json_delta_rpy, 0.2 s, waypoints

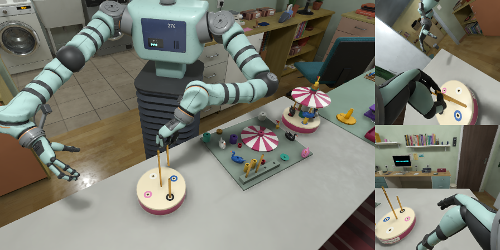R 646 -121 200, -35 62 -70, 88 47 -2, 81, tips 13 -10 103, 18 89 104, 3 90 105. L 505 113 167, 7 -3 -100, -73 68 -8, 0, tips 15 -30 91, 16 -44 92, 5 -37 55. Base. Camera 1002 263 711, -75 -12 -65, -18 98 2

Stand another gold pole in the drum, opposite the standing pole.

{"right": {"position": {"x": -0.2, "y": 0.0, "z": 0.1}, "thumb": {"thumb_x": -0.2, "thumb_y": 0.1, "thumb_z": 0.0}, "index": {"index_x": 0.0, "index_y": -0.1, "index_z": 0.0}, "middle": {"middle_x": 0.0, "middle_y": -0.1, "middle_z": 0.0}}, "left": {"position": {"x": 29.5, "y": -35.3, "z": -0.7}, "rotation": {"roll": 0.3, "pitch": -0.3, "yaw": 1.0}, "thumb": {"thumb_x": 0.8, "thumb_y": -4.7, "thumb_z": -1.9}, "index": {"index_x": 0.7, "index_y": 4.4, "index_z": -2.2}, "middle": {"middle_x": 0.0, "middle_y": 0.0, "middle_z": -0.1}}, "base": {"forward": -0.1, "left": 0.0, "turn_left": 0.0}}
